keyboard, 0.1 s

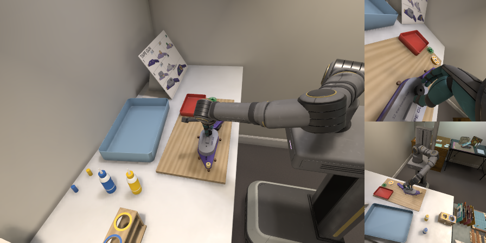R 57 593 621, -1 100 0, 33 1 95, 33, tips 13 17 105, 18 62 105, 4 62 105. Base. Camera 662, -6 65 76, 100 9 0

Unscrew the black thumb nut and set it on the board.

> e12
